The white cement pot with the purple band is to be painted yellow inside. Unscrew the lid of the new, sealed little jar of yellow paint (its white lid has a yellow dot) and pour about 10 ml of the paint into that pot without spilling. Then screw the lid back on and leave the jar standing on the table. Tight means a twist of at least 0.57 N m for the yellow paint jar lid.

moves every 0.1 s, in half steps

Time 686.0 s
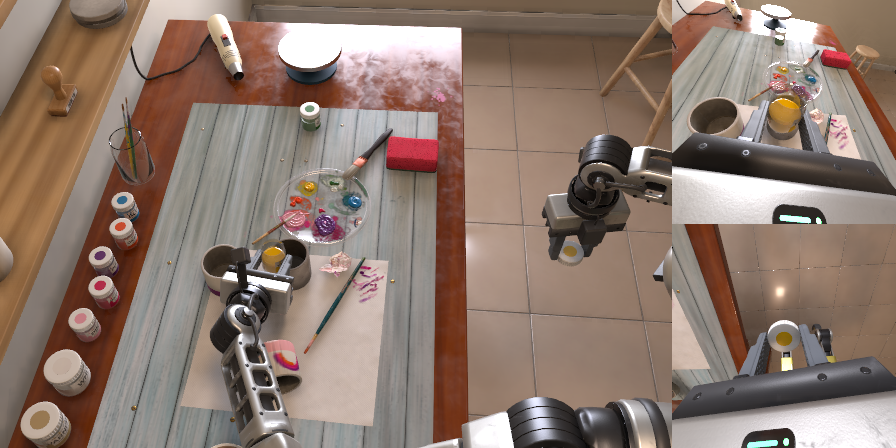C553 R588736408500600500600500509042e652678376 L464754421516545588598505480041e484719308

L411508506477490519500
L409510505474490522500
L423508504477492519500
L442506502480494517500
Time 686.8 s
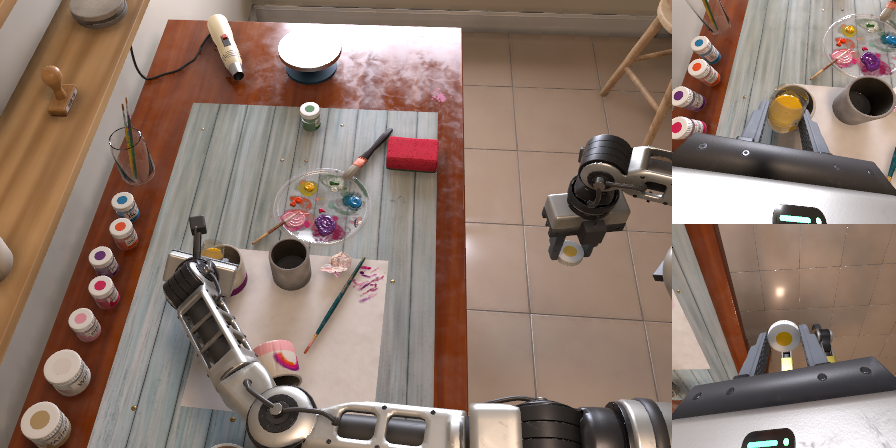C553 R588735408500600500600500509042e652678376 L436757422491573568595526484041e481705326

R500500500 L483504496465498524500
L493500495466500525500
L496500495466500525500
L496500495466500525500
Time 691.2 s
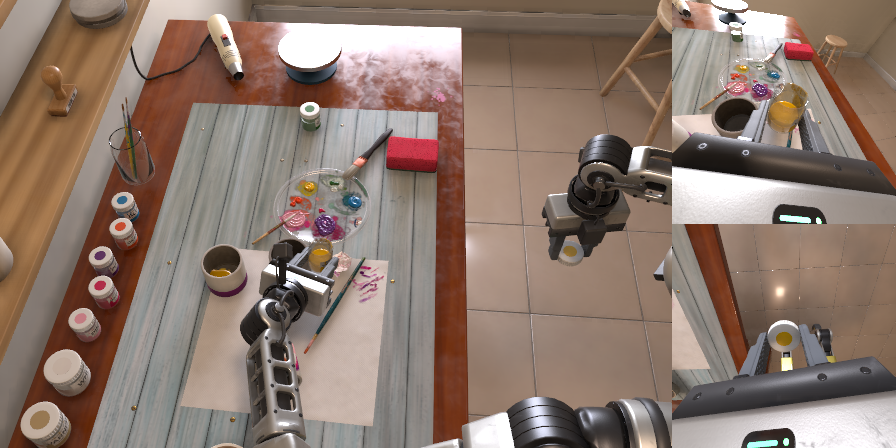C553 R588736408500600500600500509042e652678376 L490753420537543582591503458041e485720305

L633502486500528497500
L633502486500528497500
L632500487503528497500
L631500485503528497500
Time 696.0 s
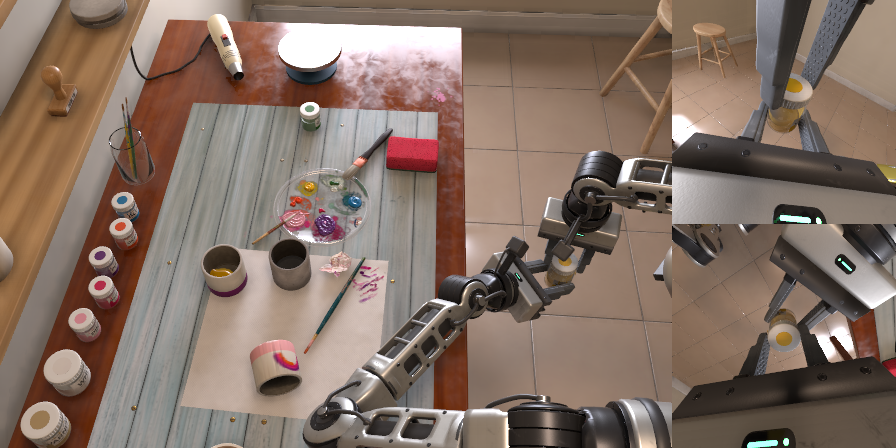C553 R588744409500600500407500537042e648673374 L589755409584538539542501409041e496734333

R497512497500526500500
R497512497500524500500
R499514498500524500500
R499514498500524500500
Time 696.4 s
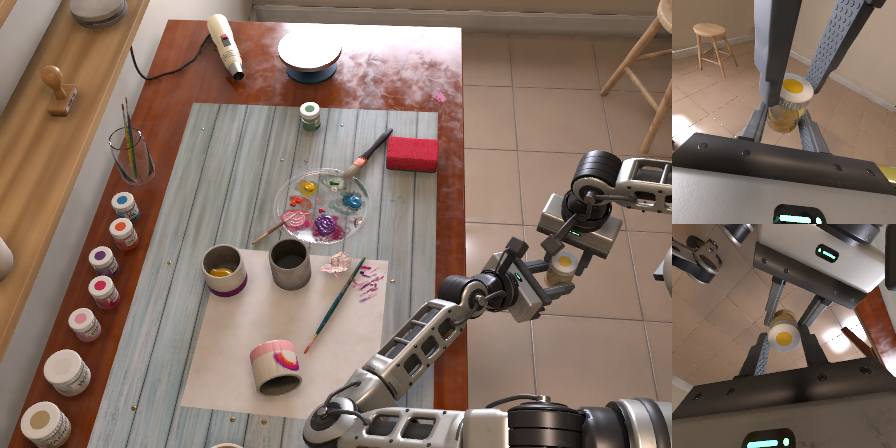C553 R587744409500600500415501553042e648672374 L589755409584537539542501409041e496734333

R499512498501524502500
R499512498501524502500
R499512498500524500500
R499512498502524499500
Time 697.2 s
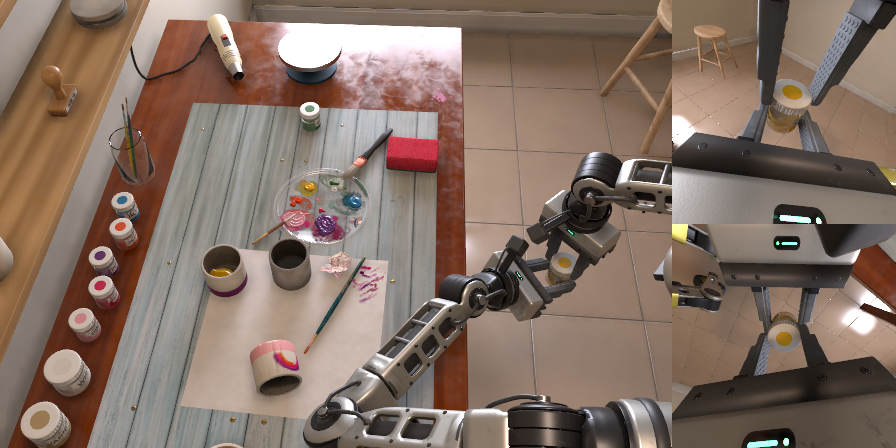C553 R587745409500600500439500579042e647671373 L590754410584537539542500409041e496734334

R499504498500524500500
R500504500500524500500
R500504500500524500500
R500504500500524500500
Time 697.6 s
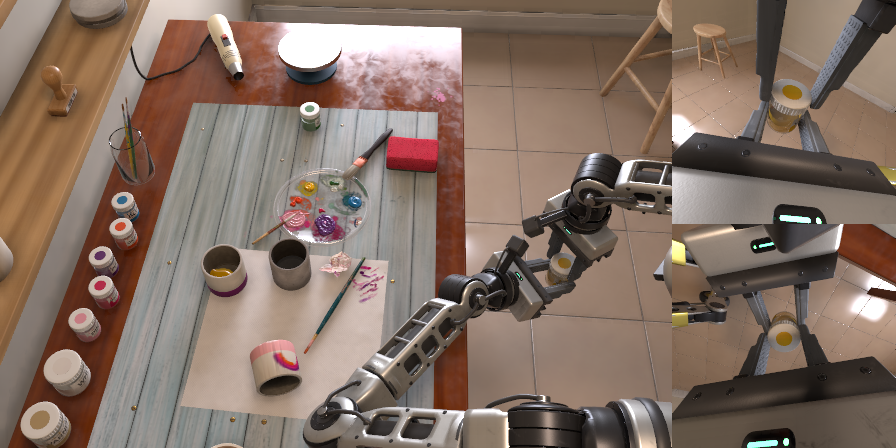C553 R587746409500600500454500589042e647670373 L589754409584537539542500409041e496734334

R500504500500522500500
R500504500500522500500
R500504500500524500500
R500504500502524499500
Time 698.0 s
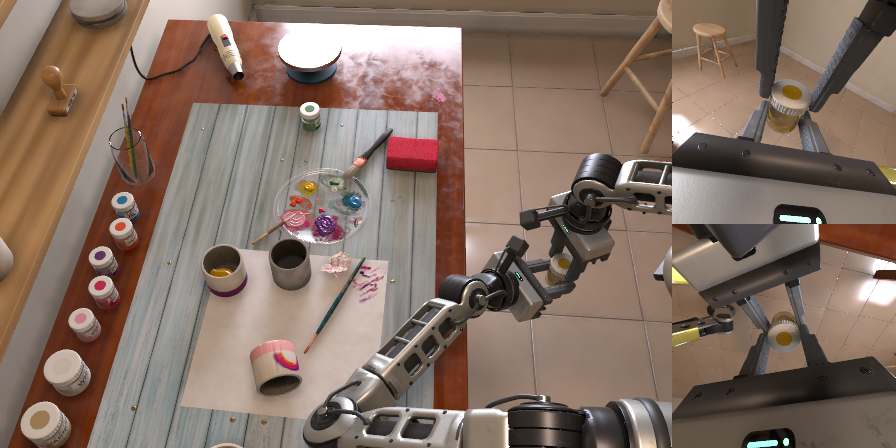C553 R587746408499600500470500595042e647670373 L590754409584537539542500409041e496734334

R500502500500524497500
R500502500499524498500
R500504500500524500500
R500504500500524500500
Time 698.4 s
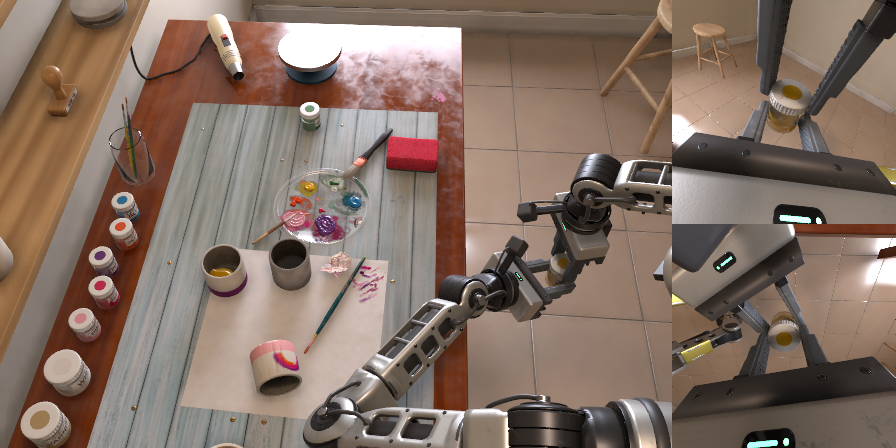C553 R587746409500600500487500599042e646669373 L590754409584537539542500409041e496734333

R500502500500524500500
R500502500499524498500
R500502500499522498500
hold
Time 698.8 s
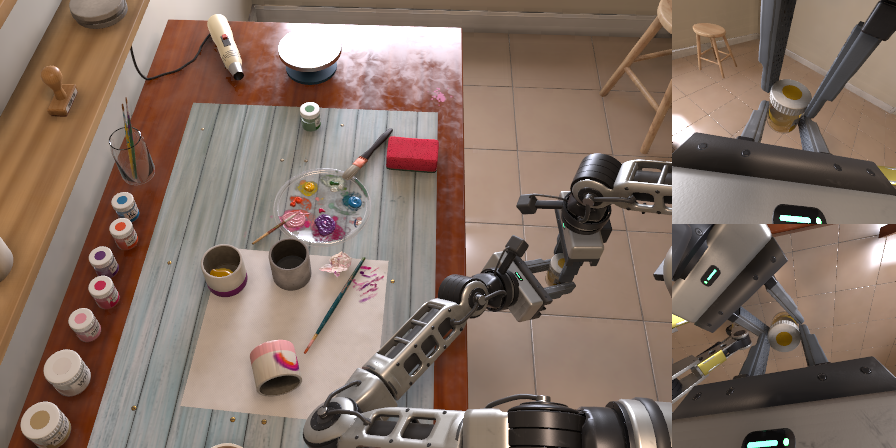C553 R587746409500600500504500600042e646668372 L589754409584537539542499409041e496734333

R502504499500504500500
hold
R500502500
R500502500
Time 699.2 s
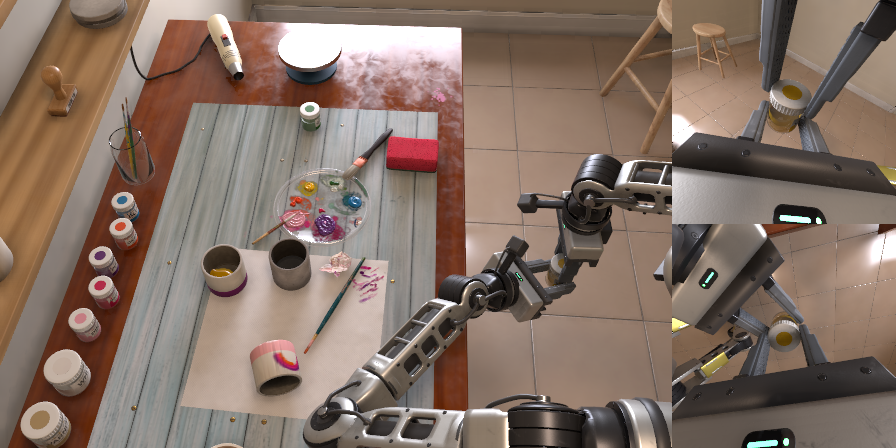C553 R587746409499600500506500600042e646668372 L590754409584537539542500409041e496734333

R500502500499500498516
hold
hold
hold
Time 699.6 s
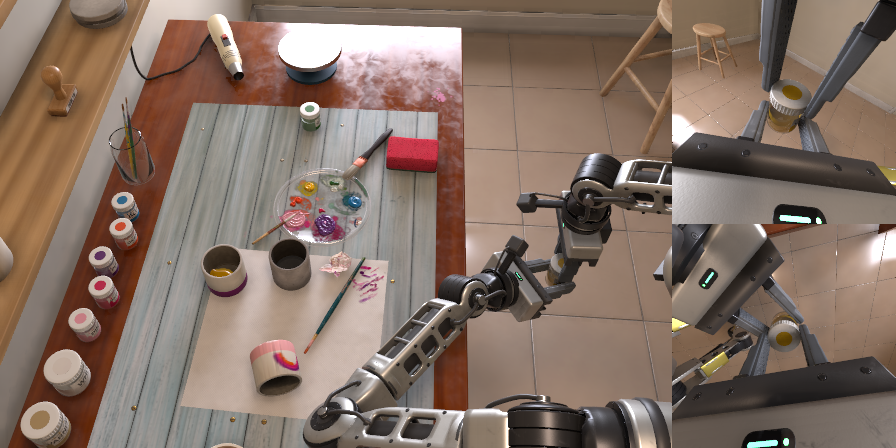C553 R587746409500600500506500600042e646668372 L589754409584537539542499409041e496734333

hold
hold
R500500500500498500500
R500498500500486500500
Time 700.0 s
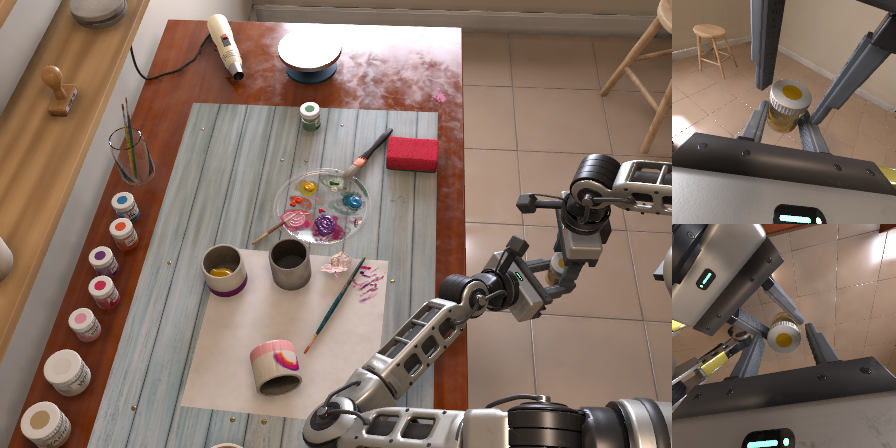C553 R587746409500600500505500600058e646669372 L590754409584537539542500409041e496734333

R500496500500468500500
R500496500500444500500
R500498500500424500500
R500500500500408500500
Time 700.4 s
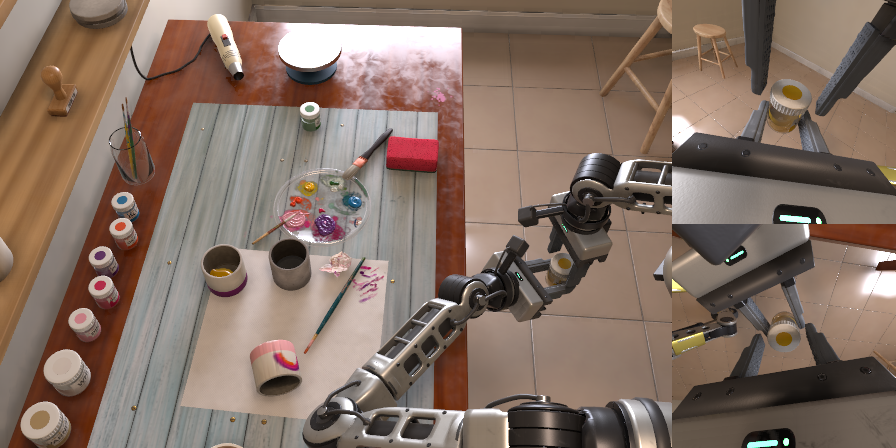C553 R587745408500600500466500594058e647670373 L589754409584537539542500409041e496734333

R500500500500398500500
R500500500500392500500
R500500500500392500500
R500500500501392502500
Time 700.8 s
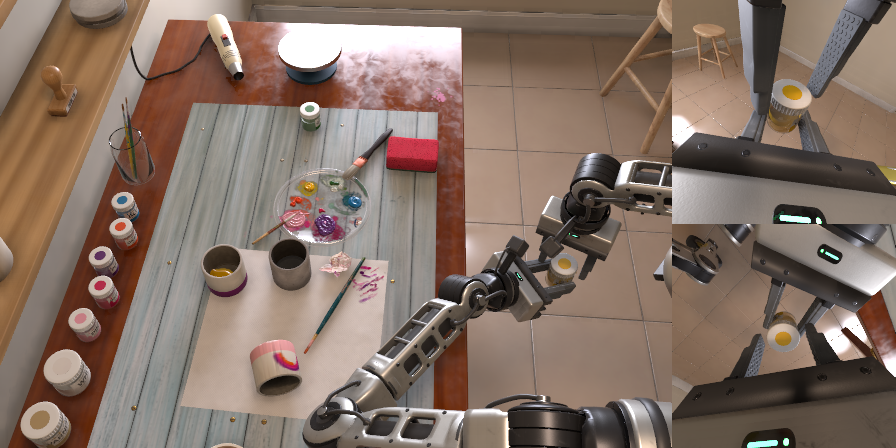C553 R587746408500600500409501542058e648674374 L589754409584537539542500409041e496734333

R500500500501390502500
R502500499500390500500e503508503
R500500500500392500500
R498500501500392500500
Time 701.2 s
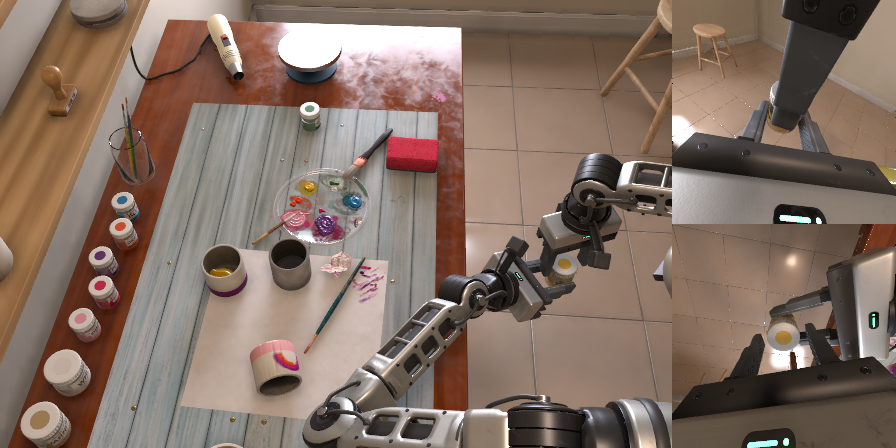C553 R587745408500600500407500462058e650676375 L589754409584537539542500409041e496734333

R500500500500392500500
R500500500500390500500
R500500500500390500500
R500502500500392500500
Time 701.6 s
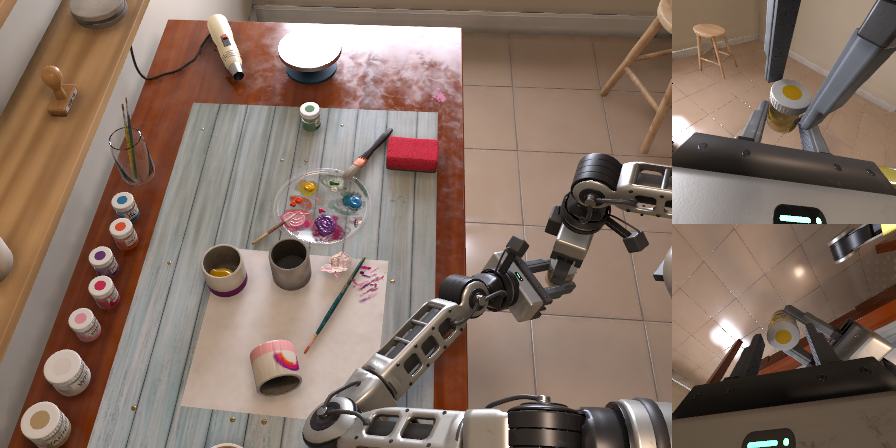C553 R587745408500600500465500406058e650679376 L589754409584537539542500409041e496734333

R500500500500392500500
R500500500500392500500
R500500500500390500500
R500500500500390500500
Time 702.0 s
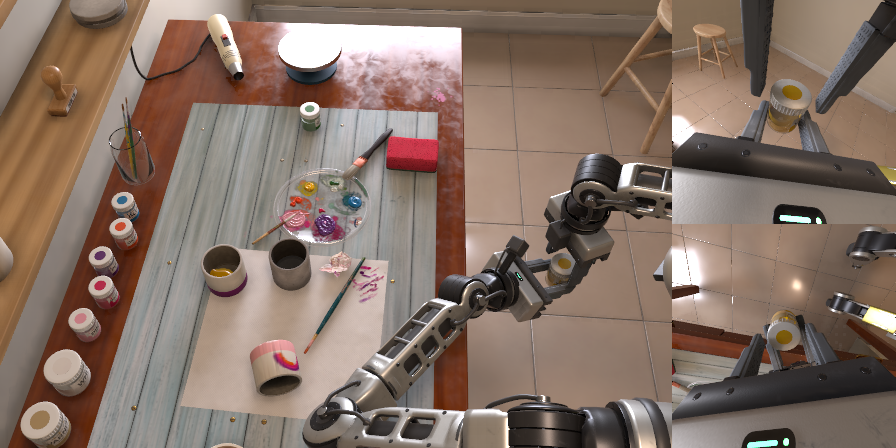C553 R587746408500600500544500410058e651681376 L589754409584537539542500409041e496734333

R500500500500392500500
R499500498498392501500
R500500500500390500500
R501500502500390500500e500500500
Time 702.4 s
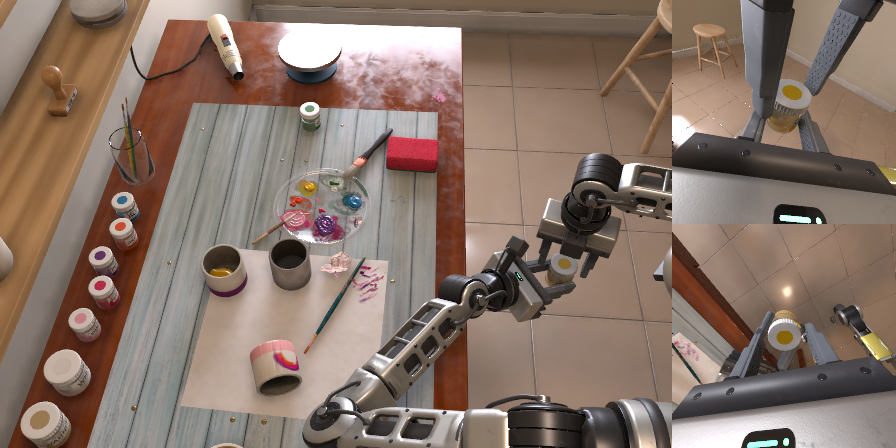C553 R587746409500600500596500471058e652683376 L589754409584537539542500409041e496734333

R500500500500394500500
R499500498500406500500
R499500498500424500500
R500500500500456500500
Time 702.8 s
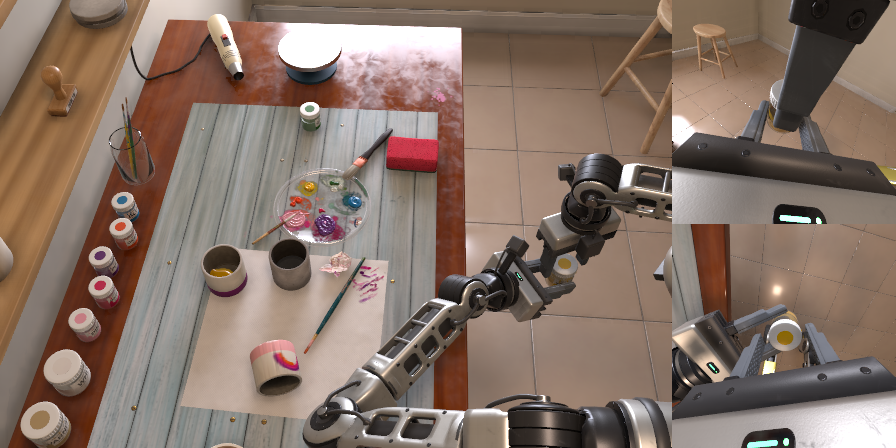C553 R587745408500600500592500540058e652683376 L589754409584537539542500409041e496734333

hold
hold
R500500500500500500460
R500500500500500500460
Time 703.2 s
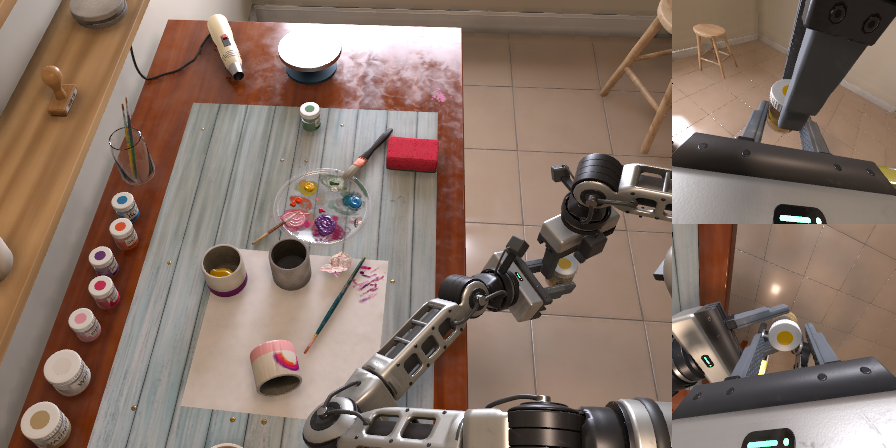C553 R588746408500600500589500546042e652684376 L589754409584537539542500409041e496734333

R500500500500500500460
R500500500500500500490
R500500500500502500490
R500504500500506500490
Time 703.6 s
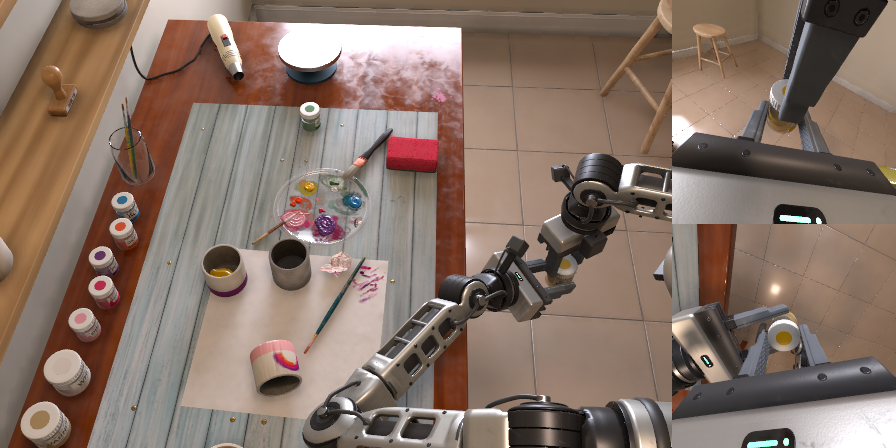C553 R587745408500600500589500545042e652684376 L589754409584537539542500409041e496734333

R500506500500512500500
R500506500500526500500
R500506500500540500500
R500504500500556500500
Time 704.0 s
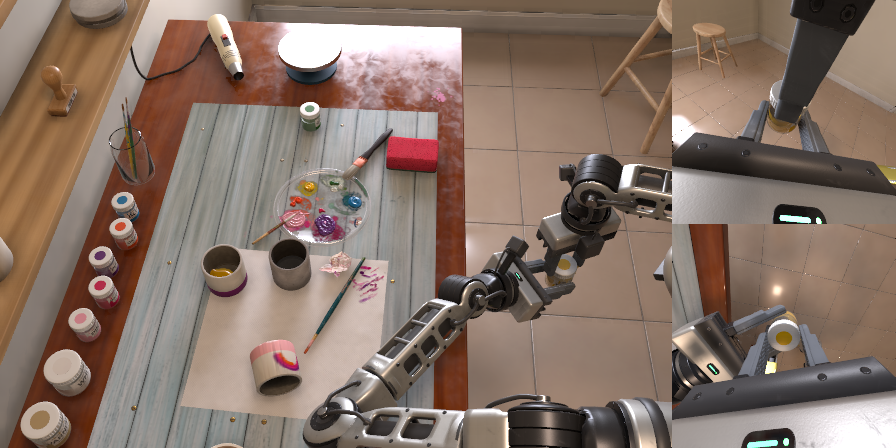C553 R587746408500600500596500528042e652684376 L589754409584537539542500409041e496734333

R500504500500574500500
R499504498500592500500
R499504498500604500500
R499504498499608498500
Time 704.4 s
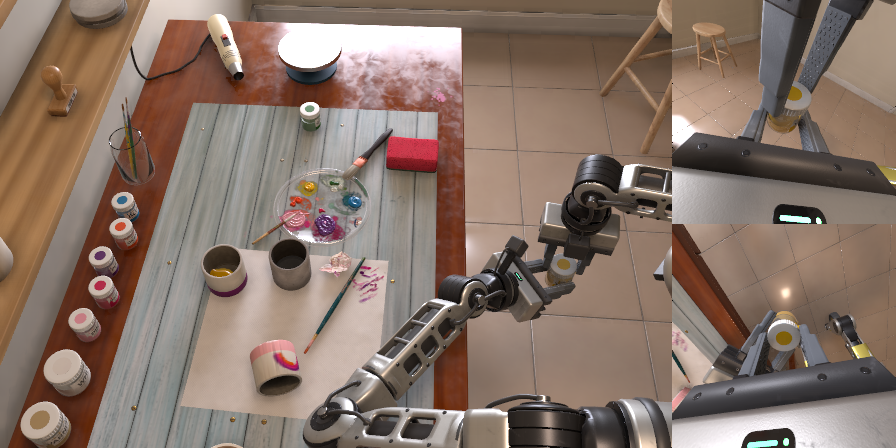C553 R587746409500600501594500465042e652682376 L589754409584537539542499409041e496734333

R499504498497608500500
R499504498498598501500
R499504498498584501500
R499504498497562500500
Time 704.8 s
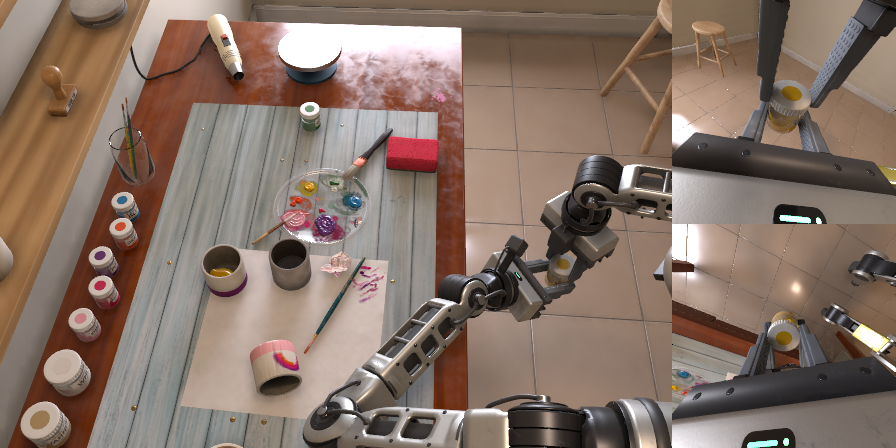C553 R588746409500600501547501412042e652681376 L589754409584538538542499409041e496734334

R499504498497542500500e493494498
R499504498497522500500
hold
hold
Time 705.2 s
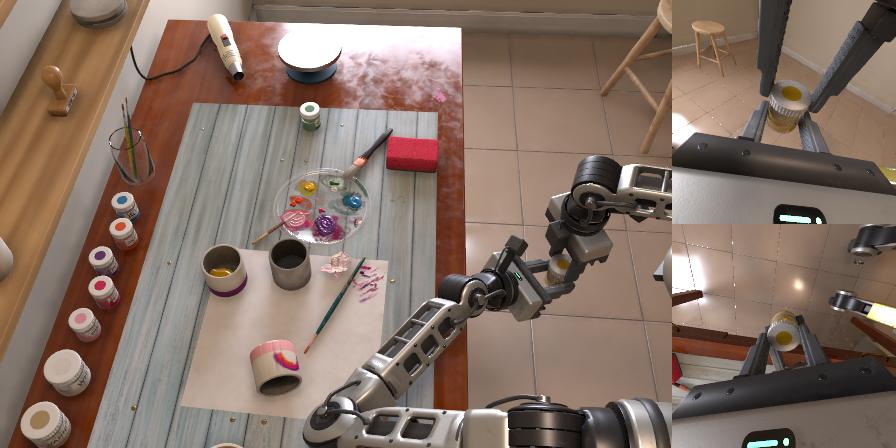C553 R587746409501600501530501405042e651680376 L589754409584538538542498409041e496734334

R499502498496512501500
R499502498496526501500
R499502498498540501500
R499502498498550501500
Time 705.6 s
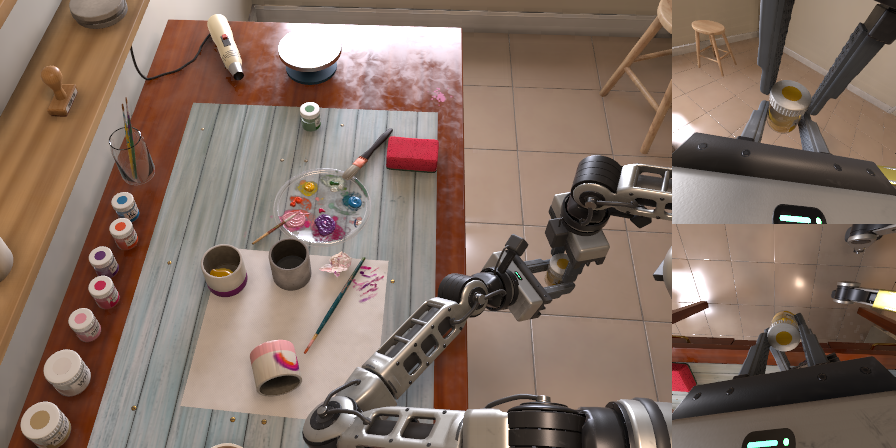C553 R587746409500600502513501401042e651680376 L589754409584538538542498409041e496734334

R499502498496556501500
R499502498496556501500
R499502498497550503500
R499502498497544503500
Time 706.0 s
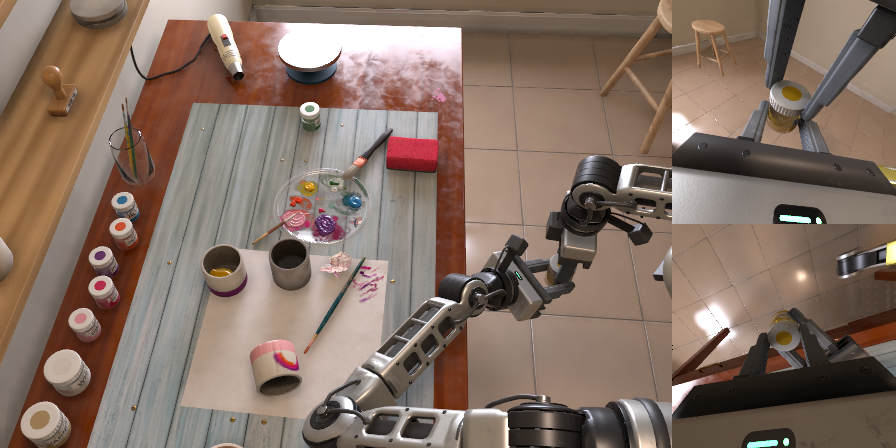C553 R588746409501600502474502403042e651679376 L589754409584538538542498409041e496734334

R499502498496538501500
R499502498496532501500
R499502498497530503500
R499502498497528503500
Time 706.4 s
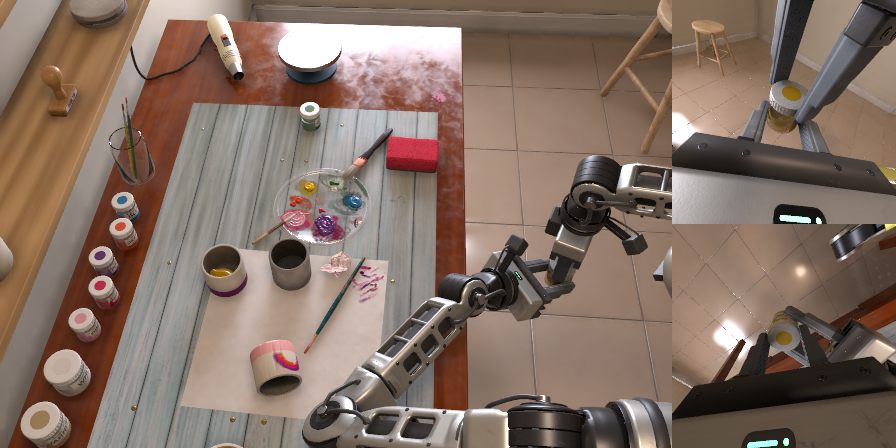C553 R588746409501600501451502413042e650678375 L589754409584538538542498409041e496734334

R499502498497528503500
R499502498497530503500
R499502498496530501500
R499502498496530501500
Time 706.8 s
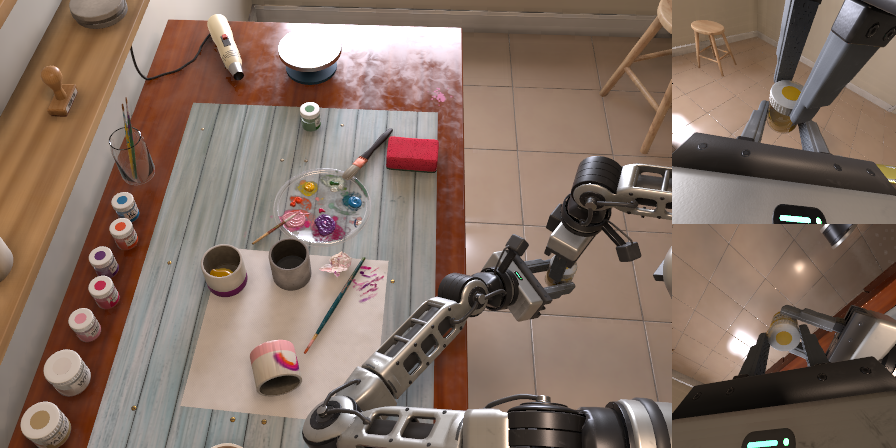C553 R588746408501600501434501425042e650678375 L589754409584538538541499409041e496734334

R497502500497530503500
R497502500497528503500
R497502500497524503500
R497502500498518501500
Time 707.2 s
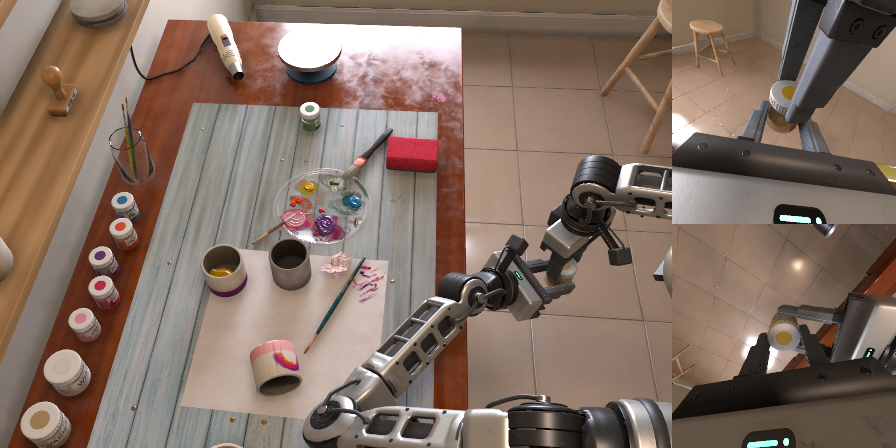C553 R588746408501600501422501438042e650677375 L589754409585538537541499409041e496734334

R497502500498514501500
R497502500497512503500
R497502500497512503500
R497502500497512503500
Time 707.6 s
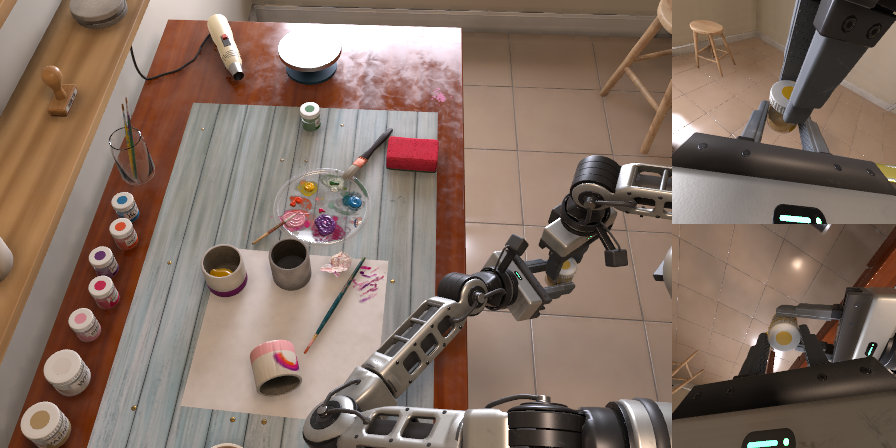C553 R588746408501600501418501443042e650677375 L589754409585538537541499409041e496734334

R497502500497514503500
R497502500497514503500
R497502500500514503500
R500500500500498500500 L500500500500500500500
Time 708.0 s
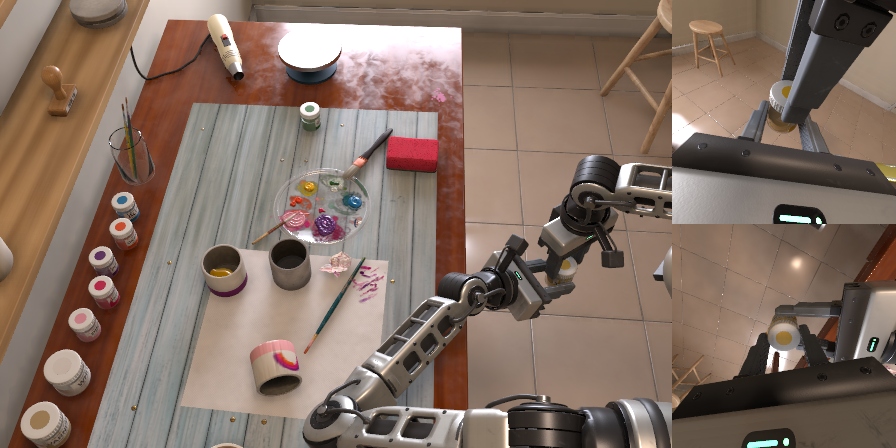C553 R588746408501600501414502449042e650677375 L589754409585538537540499408041e496734334

hold
hold
hold
hold
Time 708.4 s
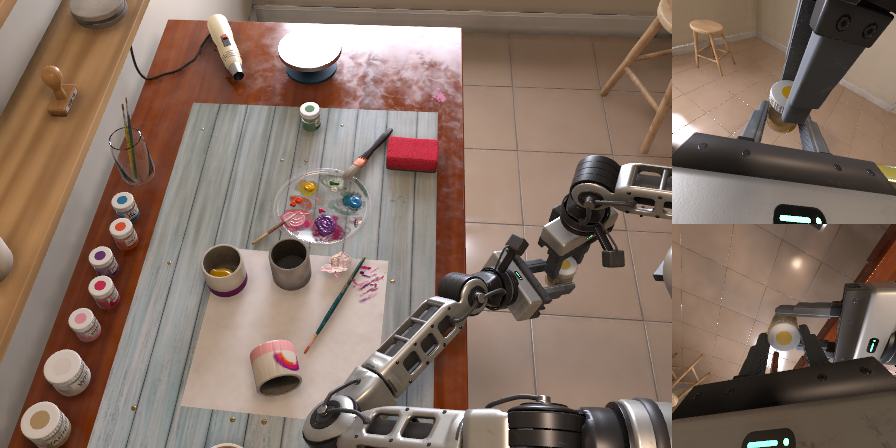C553 R588746408501600501415502447042e650677375 L589754409585538537541499409041e496734334

R500500500500508500500
R500500500500514500500
R500500500500514500500
hold
